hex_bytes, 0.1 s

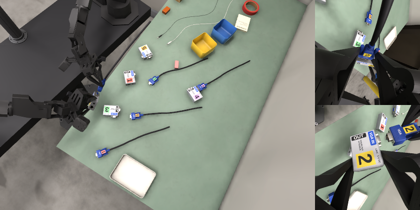R -217 857 302, 55 73 40, 50 -67 55, 49. L -184 818 380, 34 77 -54, 9 -60 -79, 30. Camera 992, 6 94 33, 100 -7 0

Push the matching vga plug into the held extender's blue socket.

8008008007FD7FA80667B7D68028297F2807815B33
